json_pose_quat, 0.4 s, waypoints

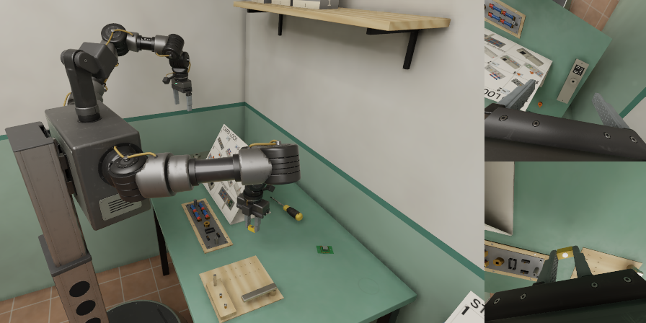R 451 -292 93, 0 0 -100, 26 -97 0, 29. L 538 335 365, 0 0 -100, 0 100 0, 110. Base. Camera -161 -1008 874, 54 69 -48, 79 -62 1
{"right": {"position": [0.451, -0.292, 0.093], "rotation": [0.001, 0.991, 0.132, 0.002], "gripper": 0.029}, "left": {"position": [0.538, 0.335, 0.365], "rotation": [0.000, 0.000, -1.000, 0.000], "gripper": 0.110}, "base": [0.000, 0.000, 0.000]}

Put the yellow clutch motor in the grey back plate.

{"right": {"position": [0.394, -0.188, 0.090], "rotation": [-0.001, 0.888, 0.459, -0.001], "gripper": 0.000}}
